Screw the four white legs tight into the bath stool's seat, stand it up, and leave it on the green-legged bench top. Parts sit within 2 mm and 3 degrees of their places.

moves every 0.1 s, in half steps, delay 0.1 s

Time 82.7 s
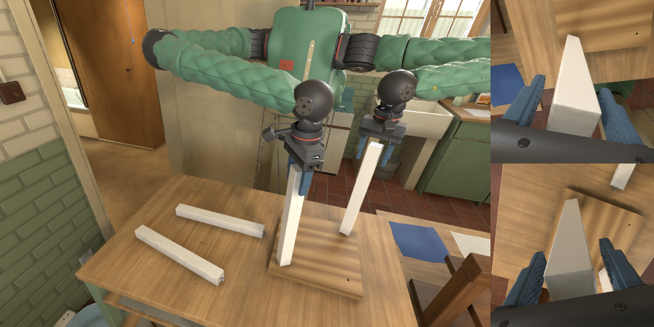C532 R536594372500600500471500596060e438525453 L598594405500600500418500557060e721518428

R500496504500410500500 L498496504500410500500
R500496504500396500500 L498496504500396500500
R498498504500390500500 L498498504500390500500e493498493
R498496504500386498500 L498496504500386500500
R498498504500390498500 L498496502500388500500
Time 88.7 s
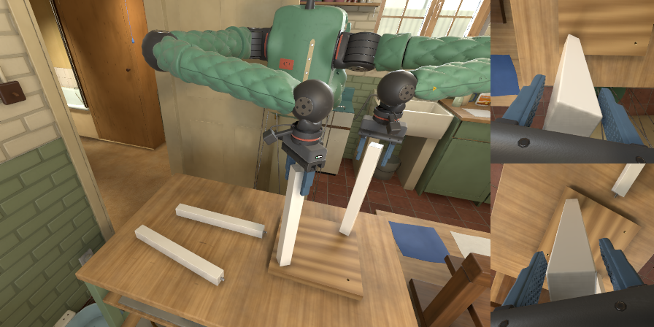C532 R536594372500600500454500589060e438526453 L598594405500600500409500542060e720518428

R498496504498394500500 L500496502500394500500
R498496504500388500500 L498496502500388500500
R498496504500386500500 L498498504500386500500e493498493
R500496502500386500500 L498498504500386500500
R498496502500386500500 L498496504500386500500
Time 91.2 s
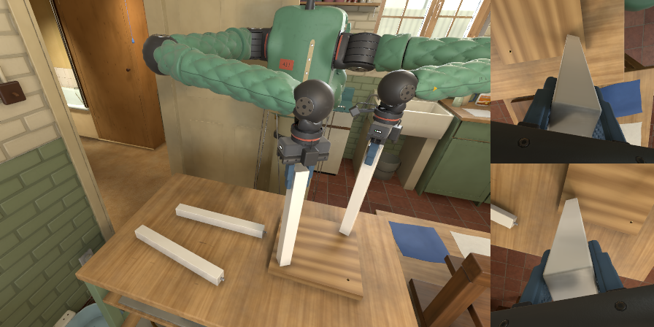C532 R536594373500600500598500521036e438529453 L598594405500600501564500577036e721519428

R498496502500554500500 L498498502500556500500e493496493
R498496504500586500500 L498498502500586500500
R498496504500604500500 L498498504500602500500
R498496502500608500500 L498498504500608500500e493498493
R498496502500612500500 L498498502500614500500
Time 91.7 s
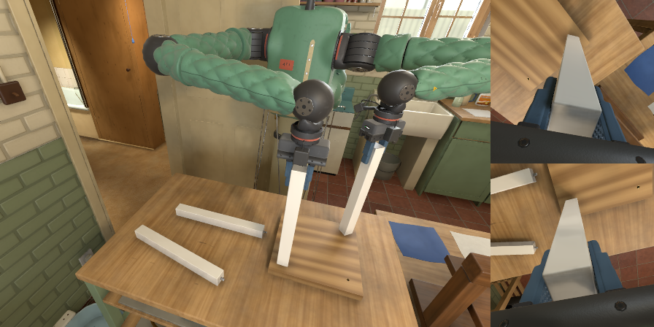C532 R536594373500600500591500459036e438529453 L598594406500600501597500525036e720519428

R498496504500614500500 L498498502500616500500e495496492
R498496504500612500500 L498498504500612500500
R498496504500614502500 L498498504500612500500
R498496504500612502500 L498498502500612500500e491498493
R498496504500614500500e515500490 L498498502500614500500
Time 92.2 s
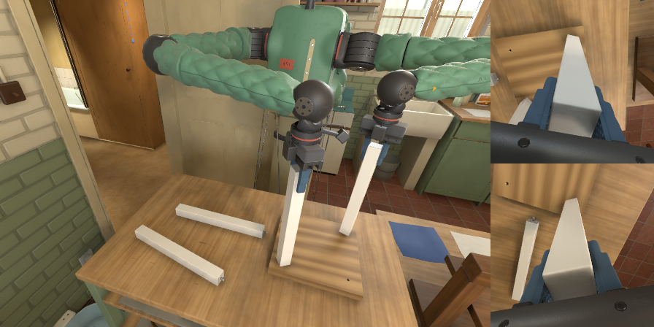C532 R536594372500600500512500401036e438529453 L598594405501600500571500430036e720519428

R496496504500612500500 L498498504500612500500
R498496502500612500500 L498498504500612500500
R498496502500612502500 L498498502500612500500
R498496504500612500500 L498498502500612500500e495500494
R498496504500614500500 L498498504500612500500
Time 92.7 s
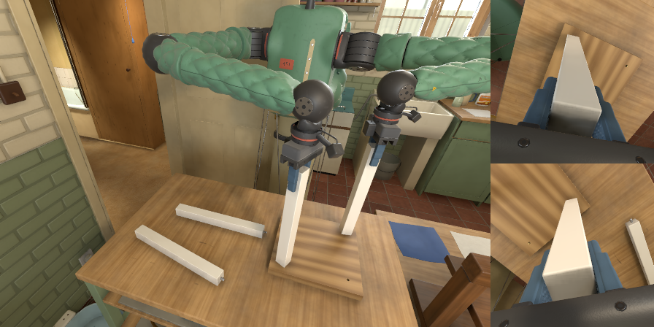C532 R536594372500600500423500436036e438528453 L598594405501600500479500402036e720519428

R498496504500614500500 L496498504500614500500e495498494
R498496504500612500500e515500490 L498498504500614500500
R498496504500612500500 L498498502500612500500
R498496502500612500500 L498498502500610500500
R498496504500612500500 L498498504500612500500
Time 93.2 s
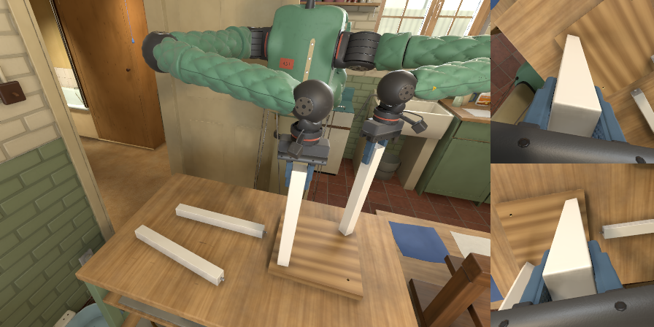C532 R536594372500600499405500533036e438527454 L598594405500600500406500467036e720517428

R498496504500612500500e513500493 L498498504500612500500e493506495
R498496504500610500500 L498498504500610500500e493498495
R498496504500600500500 L498498502500600500500
R498496504500574500500 L498498504500574500500
L498498504500534500500
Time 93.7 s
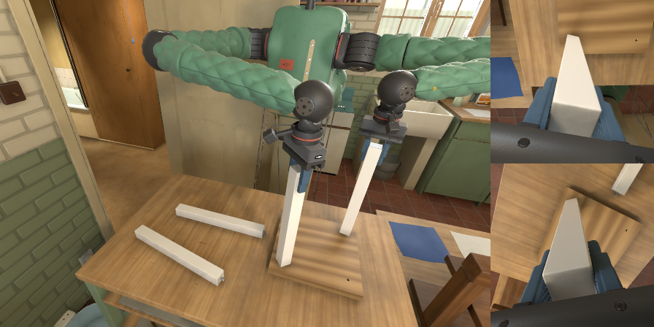C532 R536594373500600500471500596036e438526453 L598594405500600500418500557036e721518428

R498496502500508500500
hold
R498496504500500500524 L498498502500498500524
R498496504500496500500 L498498502500494500500
R498496504500488500500 L498498504500488500500
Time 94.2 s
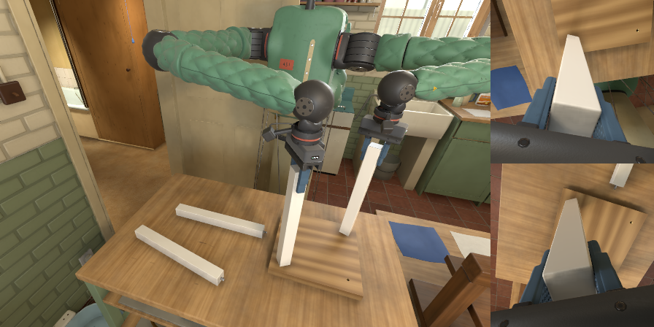C532 R536594372500600500478500598036e438526453 L598594405500600500423500563048e721519428

R498496504500466500500 L498496504500466500500
R498498504500438500500 L498496504500438500500e491494493
R500498504500416500500 L498496504500416500500
R500498504500400500500 L498496504500400500500
R500496504500390500500 L498498504500390500500e493500493
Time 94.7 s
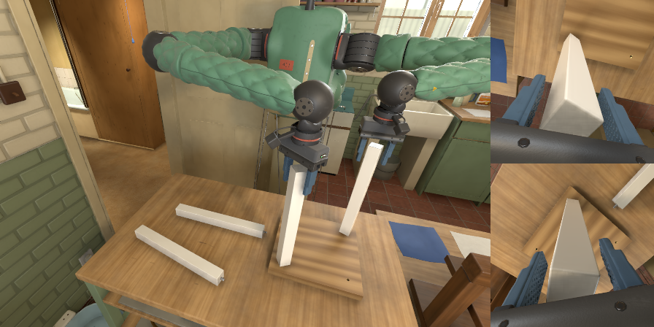C532 R536594372500600500434500575060e438526453 L598594405500600500402500518060e721518428

R498496502500388498500 L498498504500388500500
R498496502500388498500 L498496502500388500500
R498498504500390500500 L498496504500390500500e493498493
R498496504498386500500 L498496504500388500500
R498496504498388500500 L498496504500388500500
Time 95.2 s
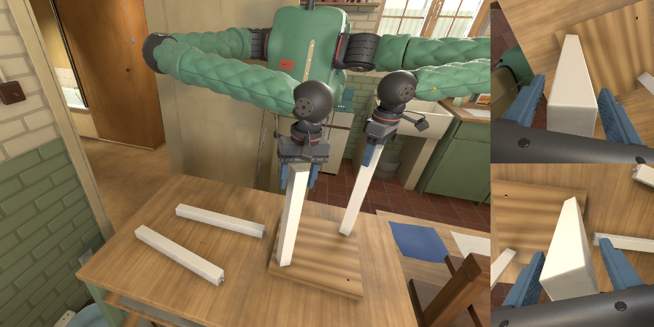C532 R536594372500600500401500485060e438528453 L598594405500600500432500427060e721519428

R498496504500386500500 L500498504500386498500e491498491
R500496504500386500500 L500496502500386498500
R500496502500388500500 L498496502500388500500e493496493
R498498502500388500500 L498498504500386500500
R498498504500386500500 L498498504500386500500
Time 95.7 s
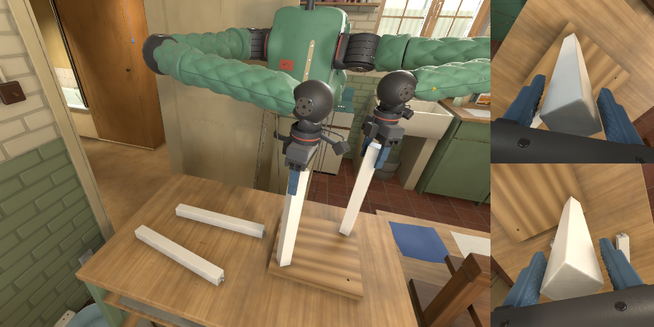C532 R536594372500600500462500408060e438528453 L598594405500600500527500404060e720518428

R498498504500388500500e511504493 L498498504500388500500e493498493
R498496504500388500500 L498496504500388500500
R498496504500386500500 L498496504500386500500
R498496504500388500500 L498496504500388500500e497500494
R498496502500388500500 L498496504500388500500
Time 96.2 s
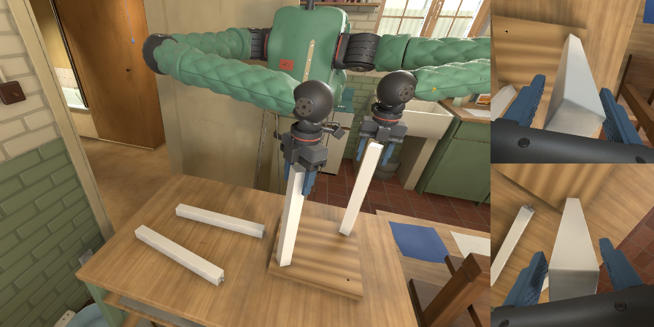C532 R536594373500600500558500419060e438528453 L598594405500600500596500472060e720519428

R498496502500388500500 L498496504500388500500
R500498504500390500500 L498498504500390500500e495500494
R500496504500396500500 L498496502500396500500
R498496504500410500460 L498496502500412500460
R498498504500440500460 L498498504500440500460
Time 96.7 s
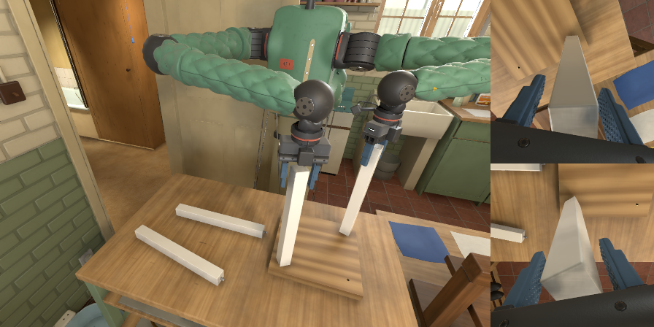C532 R536594372500600500600500502060e438529453 L598594405500600501578500563060e720519428

R498498504500472500460 L498498504498472500460
R498498504500494500460 L498496504498494500460
R498496504500506500490 L500496504500504500463
R498496504500534500490 L498496502500534500500e491492493
R498496504500568500490 L498496502500568500500
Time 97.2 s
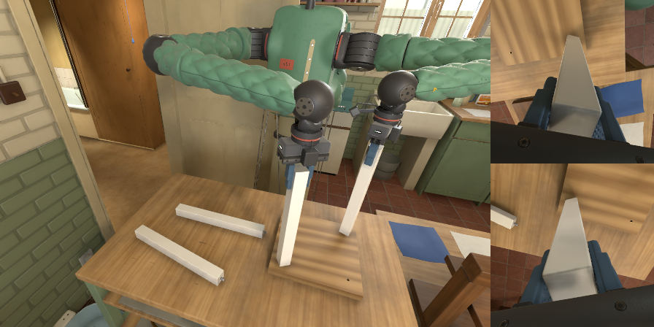C532 R536594372500600500598500518036e438529453 L598594405500600500566500575036e721520428

R498496504500596500500 L498496502500596500500
R498496504500608500500 L498496504500608500500e493498493
R498496504500612500500 L498496504500612500500
R498498504500612500500e513500493 L498496502500614500500e495500492
R498498504500612500500 L498496502500612500500e493496493
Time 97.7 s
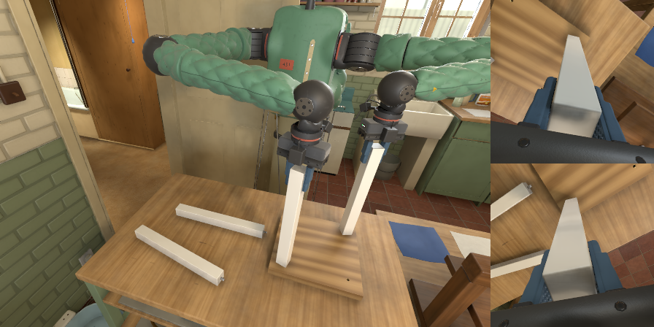C532 R536594372500600500582500443036e438529453 L598594406500600501600500506036e720519428

R498498504500612500500 L498496502498612500500
R498498502500612500500 L498496502498612500500
R498498502500614500500 L498496502498614500500e491498493
R498498504500614500500 L498496502498612500500
R498498504500614500500 L496496502498614500500
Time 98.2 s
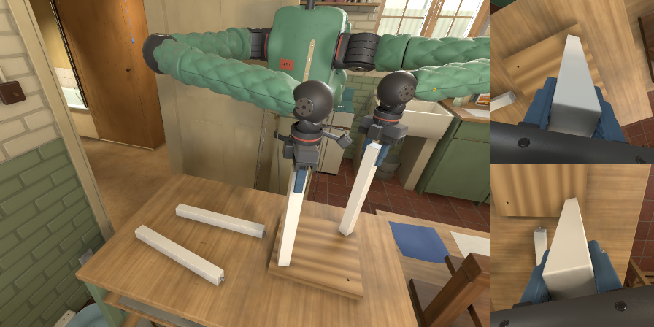C532 R536594372500600500485500401036e438528453 L599594405501600500549500413036e720519428

R498498504500612500500 L496496502498614500500e495498494
R498498502500614500500 L496496502500614500500
R498498502500614500500 L498496502500612502500
R498498502500612500500 L498496504500612502500e498500498
R498498504500612500500e515500490 L498496504500614502500
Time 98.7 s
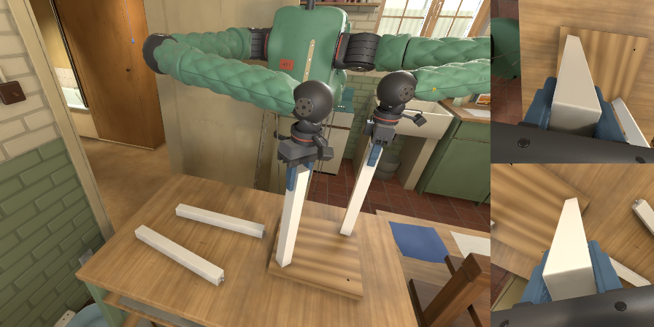C532 R536594372500600500408500461036e438528453 L599594405501600500452500412036e720519428

R498498504500612500500 L496496504500614500500
R498498502500614500500 L496496502500614502500
R498498502500614500500 L498496502500612502500
R498498504500614500500 L498496504500614502500
R498498504500610500500 L496496504500610500500e495498494
